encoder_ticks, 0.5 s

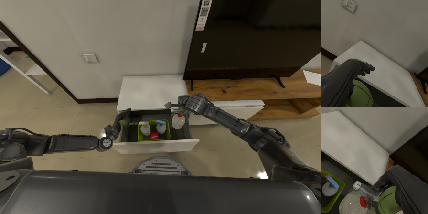R joints 40 34 -59 121 20 -90 61, 436 -97 615, 0 0 -100, 100 8 0, 14, tips 13 27 125, 17 55 126, 4 56 126, -12 56 121, -28 50 110. L joints 43 58 -108 106 118 54 28, 427 193 539, 54 -77 -34, -82 -57 1, 96, tips 15 10 123, 21 -104 125, 4 -105 125, -12 -105 122, -28 -103 103. Torso joints 180. Base. Camera 91 7 1138, 57 2 -82, 4 -100 0
2501,2437,1372,3427,2279,1027,2740,14,13,27,125,17,55,126,4,56,126,-12,56,121,-28,50,110,2540,2712,820,3250,3388,2667,2367,96,15,10,123,21,-104,125,4,-105,125,-12,-105,122,-28,-103,103,180,0,0,2048

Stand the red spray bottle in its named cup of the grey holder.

2502,2435,1372,3427,2279,1024,2740,0,16,51,117,20,37,118,4,50,123,-13,55,121,-28,50,110,2539,2713,820,3248,3386,2666,2370,96,15,10,123,22,-105,125,4,-105,125,-12,-105,122,-28,-103,103,180,-2,4,2055
